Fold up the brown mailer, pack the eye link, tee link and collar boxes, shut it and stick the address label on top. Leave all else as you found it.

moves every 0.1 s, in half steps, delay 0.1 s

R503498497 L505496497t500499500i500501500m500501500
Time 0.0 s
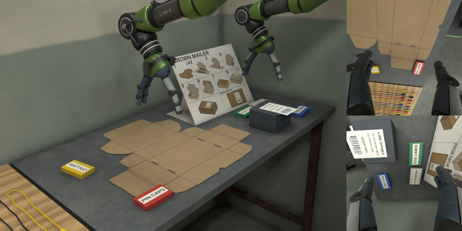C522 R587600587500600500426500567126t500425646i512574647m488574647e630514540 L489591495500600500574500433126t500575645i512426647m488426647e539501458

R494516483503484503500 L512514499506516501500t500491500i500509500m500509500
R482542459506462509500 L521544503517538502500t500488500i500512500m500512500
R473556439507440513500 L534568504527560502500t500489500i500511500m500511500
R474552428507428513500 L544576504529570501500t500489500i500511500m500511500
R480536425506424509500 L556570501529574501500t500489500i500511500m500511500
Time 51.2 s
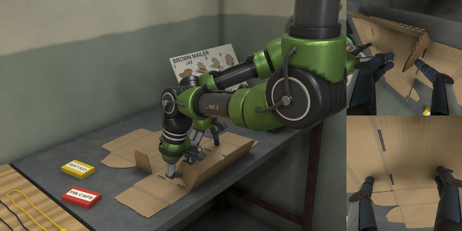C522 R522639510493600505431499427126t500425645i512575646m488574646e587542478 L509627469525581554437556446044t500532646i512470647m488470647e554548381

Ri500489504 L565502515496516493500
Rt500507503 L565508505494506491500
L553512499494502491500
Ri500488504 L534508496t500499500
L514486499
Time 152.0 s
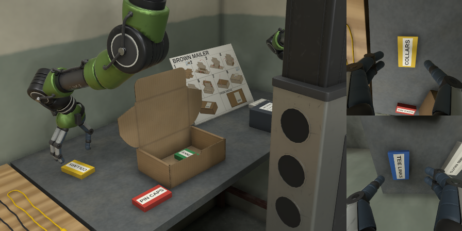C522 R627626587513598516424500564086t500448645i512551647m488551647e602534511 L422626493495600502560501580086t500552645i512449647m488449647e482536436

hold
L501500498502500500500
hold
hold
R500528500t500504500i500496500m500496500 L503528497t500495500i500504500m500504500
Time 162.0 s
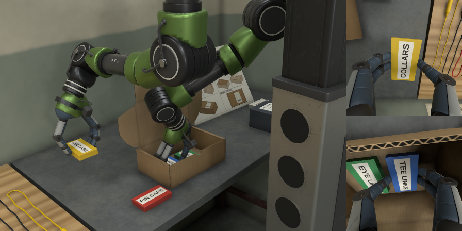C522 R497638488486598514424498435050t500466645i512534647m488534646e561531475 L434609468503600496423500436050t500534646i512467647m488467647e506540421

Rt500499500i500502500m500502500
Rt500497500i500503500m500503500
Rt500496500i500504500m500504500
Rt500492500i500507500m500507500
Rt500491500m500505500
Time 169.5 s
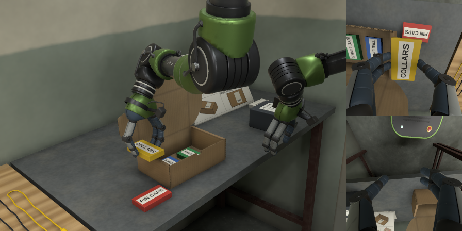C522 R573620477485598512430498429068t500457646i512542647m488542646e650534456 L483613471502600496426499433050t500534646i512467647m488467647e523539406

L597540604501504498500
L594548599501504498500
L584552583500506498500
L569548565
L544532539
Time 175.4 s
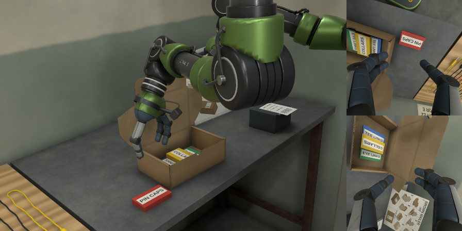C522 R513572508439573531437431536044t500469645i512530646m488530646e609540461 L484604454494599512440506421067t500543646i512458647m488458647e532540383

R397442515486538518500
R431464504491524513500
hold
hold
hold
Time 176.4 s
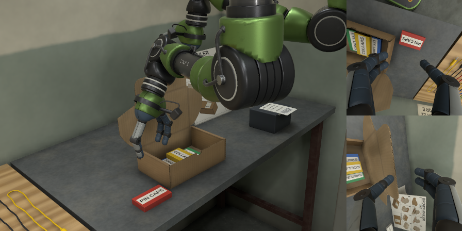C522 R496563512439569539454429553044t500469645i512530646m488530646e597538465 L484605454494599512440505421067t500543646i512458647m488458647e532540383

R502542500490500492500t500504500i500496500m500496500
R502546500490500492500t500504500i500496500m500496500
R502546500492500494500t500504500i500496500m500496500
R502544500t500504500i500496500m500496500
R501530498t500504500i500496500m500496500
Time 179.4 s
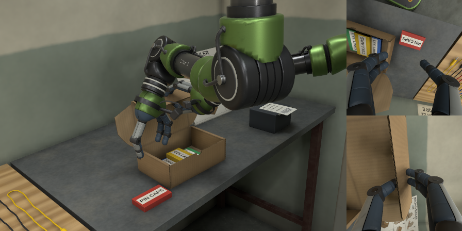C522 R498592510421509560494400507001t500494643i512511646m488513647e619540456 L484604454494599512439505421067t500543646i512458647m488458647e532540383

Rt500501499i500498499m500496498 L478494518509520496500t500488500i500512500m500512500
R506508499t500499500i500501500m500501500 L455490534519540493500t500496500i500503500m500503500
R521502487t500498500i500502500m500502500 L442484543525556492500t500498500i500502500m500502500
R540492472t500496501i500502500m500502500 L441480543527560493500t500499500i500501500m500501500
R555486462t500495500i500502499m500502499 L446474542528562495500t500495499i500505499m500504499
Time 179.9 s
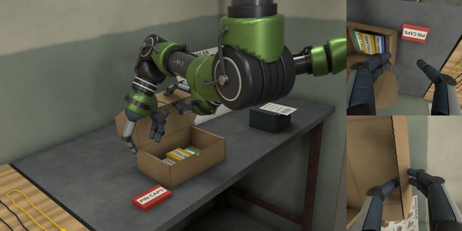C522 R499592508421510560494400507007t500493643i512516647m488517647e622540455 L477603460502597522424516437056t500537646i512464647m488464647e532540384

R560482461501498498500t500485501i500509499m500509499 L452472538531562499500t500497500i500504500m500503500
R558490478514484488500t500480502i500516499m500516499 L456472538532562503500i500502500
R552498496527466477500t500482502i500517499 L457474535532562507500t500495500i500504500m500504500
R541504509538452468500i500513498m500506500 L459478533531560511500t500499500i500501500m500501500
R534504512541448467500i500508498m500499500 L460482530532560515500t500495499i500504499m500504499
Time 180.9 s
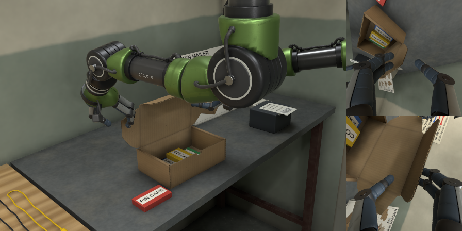C522 R516591506405524517470416454048t500469646i512539646m488530646e635538445 L460594476524581553406507532044t500531645i512470647m488470646e531540389

R531508525546446468500i500492500
R534510531546446468500i500492500
R540512536546446468500i500491499
R541512543548446470500i500491499
R545514549551448471500
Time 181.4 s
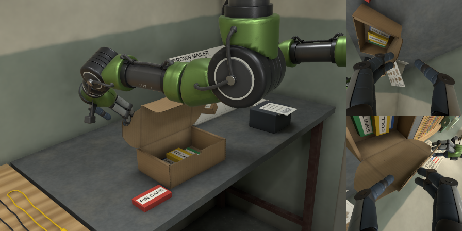C522 R522593511409542494478440423046t500469646i512534647m488530646e630539444 L460593478525579556408501540044t500531645i512470647m488470646e531540389

R547514557553448471500i500492499 L502498500
R545514565553450471500
R540512571551452471500i500499500
R530508573549456472500i500502501
R515498569545460475500i500503501
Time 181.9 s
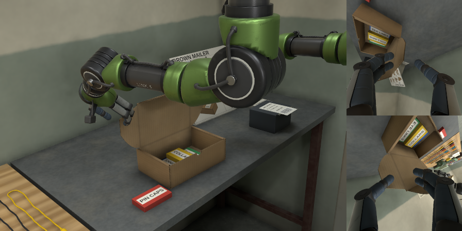C522 R531596525425564482503476403042t500469646i512527646m488530646e622540449 L460593478525579556408501539044t500531645i512470647m488470646e531540389

R496490561540464478500
R473482543533470482500
R461476526523478484500i500501500
R467482510512486491500
R482488502
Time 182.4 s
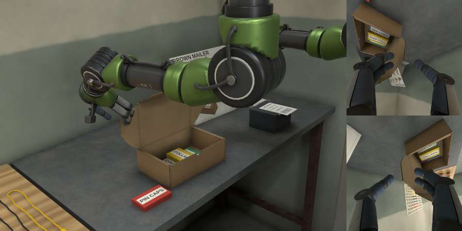C522 R528594535440578484524498403043t500469646i512529647m488530646e616540458 L460593478525579556408501539044t500531645i512470647m488470646e532540389

R496496499502498500500
hold
hold
hold
hold
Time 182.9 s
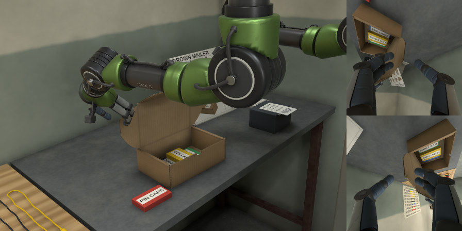C522 R527593536441579484526500403044t500469646i512530647m488530646e616540458 L460593478525579556408501539044t500531645i512470647m488470646e532540389

R496512491503500503500t500505500i500495500m500495500 L509512502503500503500t500496500i500505500m500505500
R489524482505500505500 L518524506508500506500
R484534477508500506500t500505500i500495500m500495500 L525534510508500506500t500496500i500505500
R480534478t500505500i500495500m500495500 L524536513508500506500t500496500i500505500m500505500
R479536482505500503500t500505500i500495500m500495500 L521536518t500496500i500505500
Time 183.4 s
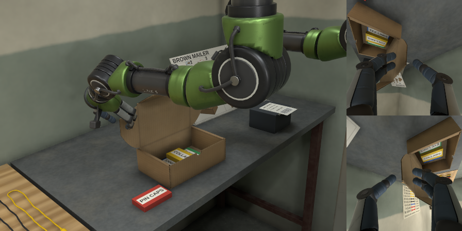C522 R524598533439578487526504403032t500475646i512524647m488524646e617540457 L463598480522578559408496539034t500526645i512476647m488475646e533540387

R478534485t500505500i500495500m500495500 L517534519t500496500i500505500m500504500
R484524492t500505500i500495500m500495500 L512524516t500496500i500505500m500504500
R493512496t500505500i500495500m500495500 Lt500496500i500505500m500504500
Rt500505500i500495500m500495500 Lt500496500i500505500m500504500
Rt500505500i500495500m500495500 Lt500496500i500505500m500504500
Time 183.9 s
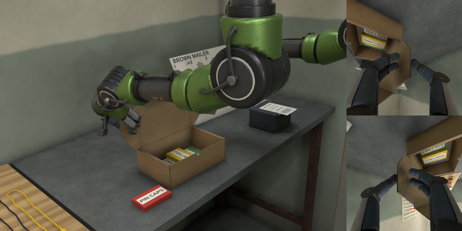C522 R521603531438578487525505403017t500482646i512517647m488517646e616540458 L465603483522577560408495539021t500520645i512483647m488481646e533540387

Rt500505500i500495500m500495500 Lt500496500i500505500m500504500
R501498498t500505500i500495500m500495500 Lt500496500i500505500m500504500
Rt500505500i500495500m500495500 Lt500496500i500505500m500504500
Rt500505500i500494500m500495500 Lt500496500i500505500m500504500
Rt500500499i500494500m500500499 Lt500496500i500505500m500504500
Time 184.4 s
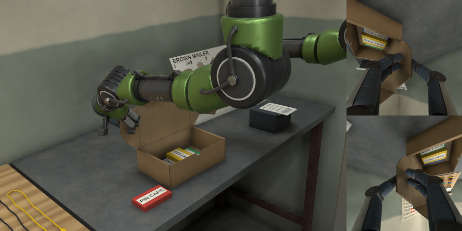C522 R521603531438578488526505403004t500489646i512509647m488512647e616540458 L465603483522577560408495539008t500514645i512491647m488487646e533540387

R501500496i500494500m500501500 L503500497t500496501i500505500m500505500
R508500484498502500500t500506497i500497498m500495498 L516500488500498498500t500501500i500505500m500505500
R515500468496506501500t500511496i500495497m500491497 L530500480497494497500t500498499i500502499m500502499
R516502463494518501500t500513495i500495496m500490496 L534502479499482494500t500493496i500504497m500504497
R512500464494530501500i500495497m500490497 L533502482501470494500t500487494i500507496m500506497
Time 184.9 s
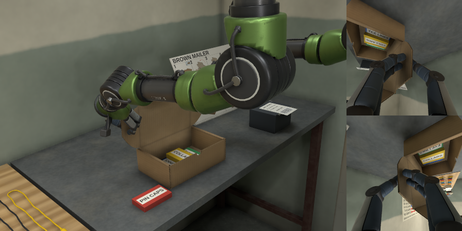C522 R523603527437577489520503402000t500491644i512505645m488511646e619540455 L469603480520577560406498534001t500512645i512497645m488491645e536540384

R507500471495538503500t500512495i500494497m500490496 L526500488502462493500
R502500473493542504500 L525500492504458493500m500506498
R498500476491544504500 L524500498504458491500
R497498478489544505500 L525500500503458489500
R494498483486542503500 L521498503501460485500m500504499
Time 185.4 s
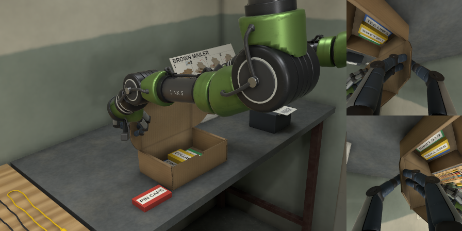C522 R524603522435576503492497400000t500491644i512505645m488508646e624540451 L473603478507576565400503508000t500511644i512497645m488493645e540539377

R492498483483540504500 L520498505500460482500m500503499
R491500482483538506500 L520500505504460483500
R492502477488538511500 L524502505509460486500i500506497
R494504475493540514500 L526504504512460491500
R493506473496542515500 L528506504513458493500
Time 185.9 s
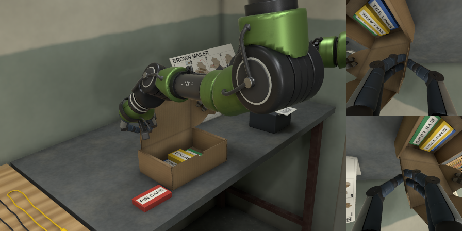C522 R523604519434573515465486407000t500492644i512506645m488508646e626540451 L477603479496573568403514479000t500510644i512496645m488493645e539538373

R490506476496542515500 L526506506515458494500
R489506478496540515500i500491496m500493497 L522506507515458494500i500508496m500502499
R487504481496540515500 L521506509515460494500
R488504482497540515500 L521506511515460494500
R488506482498540517500 L521506509515460494500
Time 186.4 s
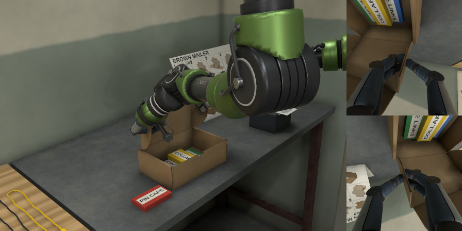C522 R522604514434566535438478425000t500492644i512506646m488508646e626540453 L481604480475566571416522450000t500510643i512496645m488493645e535538370

R489508482502536518500 L520508507518464498500
R497514480511526522500 L518516500522476507500
R505522480521514526500 L520522491529488518500
R513528478529504528500 L520530483531496525500t500492497i500510495
R516532480534498529500 L520532481533502527500
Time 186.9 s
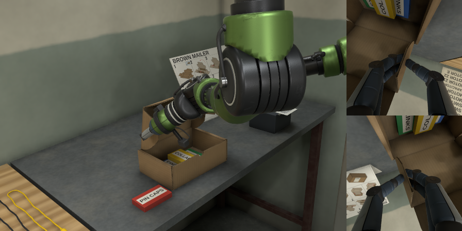C522 R522607510430549552432475431000t500493644i512507646m488509646e626540454 L485607478459549577422525443000t500510643i512495645m488493645e531538369

R516534482535492525500 L516534482530506530500
R515534486536488522500 L512536483526512533500
R516534490537486516500 L506536484521514536500
R515532492540484513500 L504534485517516537500
R515532494541484509500 L503534485515516537500
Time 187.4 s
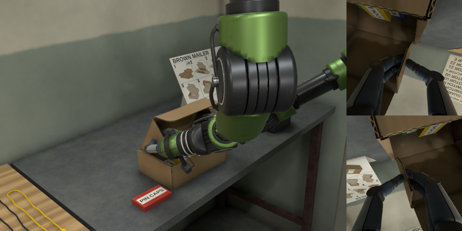C522 R526613508421526556440484422000t500493644i512507646m488509646e624540455 L487613474456526586414515452000t500510643i512495645m488492645e529538371

R514530497539484507500 L503532485513516536500
R509520496528488504500 L502522491509512527500
Lt500493498i500512494
Rt500509497i500489495
hold
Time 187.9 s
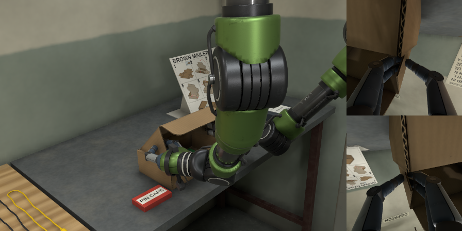C522 R528617508416513553446497416000t500493644i512507646m488508646e617540456 L487616473460513591409503459000t500509643i512494645m488493645e529539378

hold
R500500500 Lt500497499i500507497m500501500
Lt500500499i500501500m500501500
Lt500502500i500499500m500498500
Lt500503500i500497500m500497500
Lt500504500i500496499m500496499
Lt500509501i500489500m500491501
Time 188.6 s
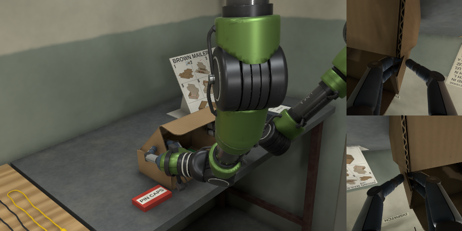C522 R528617508416513553446498416000t500493644i512507646m488508646e617540456 L487617473460513591409502459005t500512644i512491646m488490645e529539378

Lt500517501i500481500m500483501
Lt500520502i500478501m500479502
Li500483501m500483501
hold
hold
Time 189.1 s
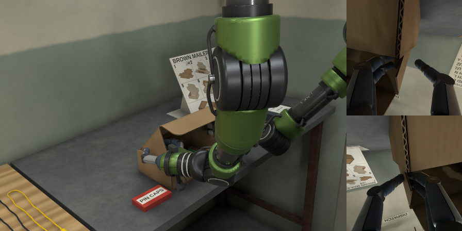C522 R528617508416513553446498416000t500493644i512507646m488508646e617540456 L487617473459513590409502459049t500533646i512468647m488468647e529539378

Lt500502500
L505498486t500501500
L514496466
L525492441
L533490424
L523486416
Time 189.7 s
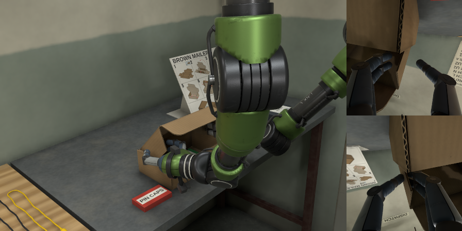C522 R528617508416513553446497416000t500493644i512507646m488508646e617540456 L490616467459513590409502459051t500535646i512466647m488466647e528538371

L500484414
L477484423
L466486438
Rt500509496i500488494 L466488455
L466490461
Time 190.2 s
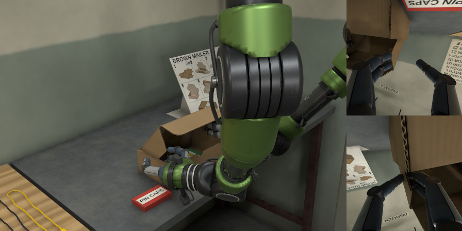C522 R528617508416513553446498416000t500493644i512507646m488508646e617540456 L488613451460513590409502459051t500535646i512466647m488466647e533534358

L465478475485498506500
L464458494463494515500
L468432520442492522500
L474414537431494521500
L490404552430500515500
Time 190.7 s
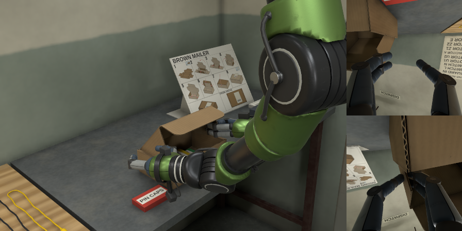C522 R528617508416513553446498416000t500493644i512507646m488508646e617540456 L480603450454533582411482458051t500535646i512466647m488466647e543530351

L507400564428508507500
L528402572429516503500
L547414573427524497500
L560430570428530493500
L565450563428538493500
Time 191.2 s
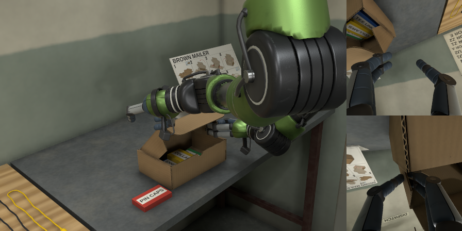C522 R528617508416513553446498416000t500493644i512507646m488508646e617540456 L484586462460567562409464479051t500535646i512466647m488466647e533531350

L565468554430542492500
L561484547433548494500
L558496546437550493500
L557506548440554492500
L558512554444556489500
